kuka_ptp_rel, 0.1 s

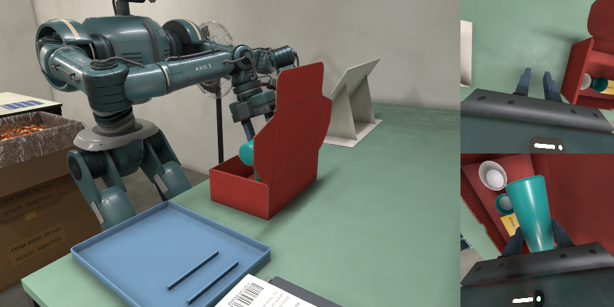R joints 81 16 -81 89 61 -89 -18, 537 -16 135, 36 0 -93, 93 -2 36, 55. L joints 67 53 -67 109 63 -85 50, 508 243 118, 35 -1 -94, -3 -100 0, 26. Torso joints 330. Base. Camera 934 -671 401, -57 74 -35, 80 60 -3

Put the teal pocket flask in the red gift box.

R: PTP_REL {A1 -1.75, A2 -0.12, A3 -1.99, A4 -1.54, A5 -1.54, A6 3.16, A7 -0.61}
R: GRIP(45.0)
L: PTP_REL {A1 -0.20, A2 -0.12, A3 -0.15, A4 -0.14, A5 -0.25, A6 0.21, A7 0.03}
SET_torso({t1 2.2})
